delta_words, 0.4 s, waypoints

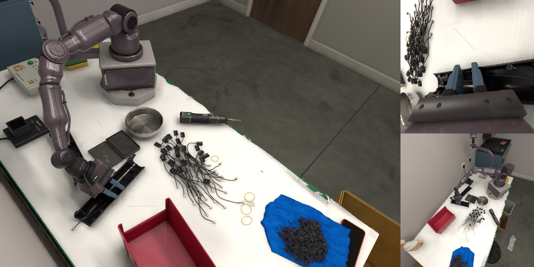R -177 775 440, 70 71 -7, -47 38 -79, 20. Camera 809, 8 74 67, 99 -11 0

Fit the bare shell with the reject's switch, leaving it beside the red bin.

R left 2 down 2 near 4 tipaway 12 tipright 7 close 20
